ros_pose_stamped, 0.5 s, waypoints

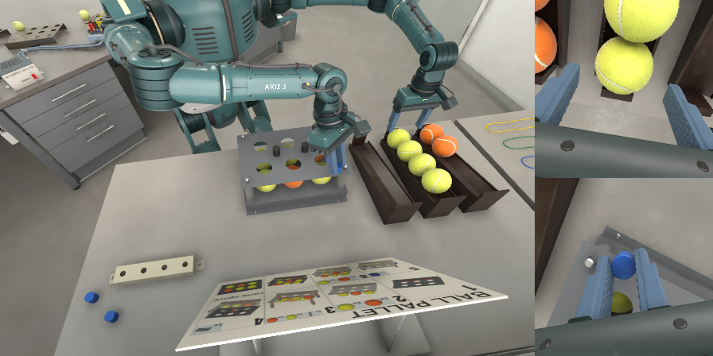R 541 39 154, 29 6 -96, 21 -98 0, 21. L 521 349 103, 0 0 -100, -45 -89 1, 79. Base. Camera 791 -307 626, -53 31 -79, 57 82 -6
right_pose: {position: {x: 0.5411, y: 0.0391, z: 0.1535}, orientation: {x: -0.983, y: -0.102, z: -0.149, w: 0.017}}
right_gripper: {position: 0.0210}
left_pose: {position: {x: 0.5212, y: 0.3491, z: 0.1026}, orientation: {x: 0.972, y: -0.234, z: 0.000, w: 0.003}}
left_gripper: {position: 0.0795}
base: {forward: 0.0000, left: 0.0000, turn_left: 0.000}

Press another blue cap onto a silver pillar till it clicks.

right_pose: {position: {x: 0.5374, y: 0.0781, z: 0.1584}, orientation: {x: -0.983, y: -0.103, z: -0.150, w: 0.018}}
right_gripper: {position: 0.0002}
left_pose: {position: {x: 0.5211, y: 0.3488, z: 0.1024}, orientation: {x: 0.972, y: -0.234, z: 0.000, w: 0.003}}
base: {forward: -0.0001, left: 0.0001, turn_left: 0.000}
